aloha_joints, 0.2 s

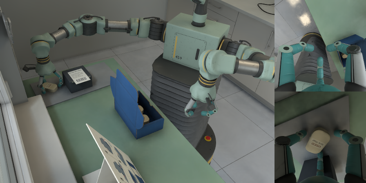R joints 100 56 -107 53 -113 104 -53, 544 -557 23, 0 0 -100, -96 -27 0, 84, tips 0 -50 147, 44 25 147, -43 25 146. L joints 116 42 -97 105 -103 112 4, 455 190 169, -1 -7 -100, 92 -39 2, 37, tips 0 27 133, 23 -13 133, -23 -13 132. Torso joints 179. Base. Camera 1190 352 839, -67 -39 -63, -53 85 4
[2.032, 0.737, -1.696, 1.841, -1.797, 1.956, 0.062, 0.26, 0.000, 0.027, 0.133, 0.023, -0.013, 0.133, -0.023, -0.013, 0.132, 1.740, 0.979, -1.863, 0.917, -1.975, 1.818, -0.921, 0.59, 0.000, -0.050, 0.147, 0.044, 0.025, 0.147, -0.043, 0.025, 0.146, 0.179, 0.000, 0.000, 0.000]

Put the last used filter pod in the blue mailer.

[2.032, 0.737, -1.696, 1.841, -1.797, 1.956, 0.062, 0.26, 0.000, 0.027, 0.133, 0.024, -0.013, 0.133, -0.023, -0.014, 0.133, 1.737, 0.979, -1.861, 0.914, -1.972, 1.816, -0.923, 0.53, 0.000, -0.045, 0.147, 0.040, 0.023, 0.147, -0.039, 0.023, 0.146, 0.179, 0.000, 0.000, 0.000]
